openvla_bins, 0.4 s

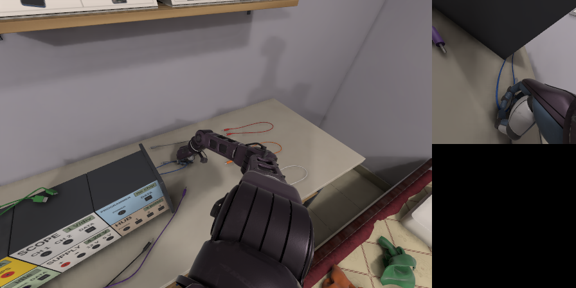R -141 91 820, -1 58 82, -100 5 -4, 0, tips 15 28 90, 18 41 91, 6 37 56, -9 35 50, -18 34 45. Base. Head -65 44. Camera 1439, 0 -71 -70

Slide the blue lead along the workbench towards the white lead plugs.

178 132 124 128 138 139 2 128 128 128 128 128 128 128 128 128 128 128 128 128 128 128 128 128 128 128 128
